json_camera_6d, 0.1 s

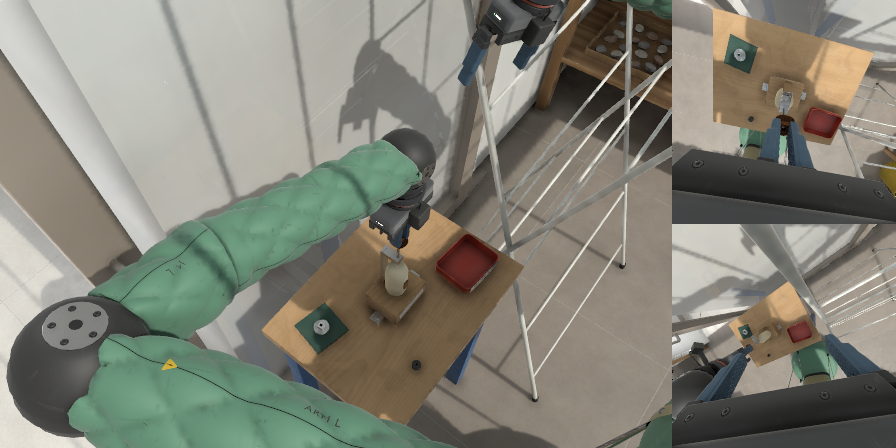R 249 -245 904, -20 56 81, 84 -33 43, 110. L 110 20 996, 5 54 84, 65 -66 39, 11. Camera 1100, -6 -54 -84
{"right": {"position": [0.249, -0.245, 0.904], "rotation": [-0.505, -0.764, 0.402, 0.840, -0.327, 0.433], "gripper": 0.110}, "left": {"position": [0.110, 0.020, 0.996], "rotation": [-0.761, -0.520, 0.388, 0.646, -0.658, 0.385], "gripper": 0.011}}

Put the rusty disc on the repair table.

{"right": {"position": [0.249, -0.245, 0.904], "rotation": [-0.506, -0.764, 0.401, 0.839, -0.328, 0.433], "gripper": 0.110}, "left": {"position": [0.109, 0.010, 0.977], "rotation": [-0.761, -0.520, 0.388, 0.646, -0.659, 0.384], "gripper": 0.007}}
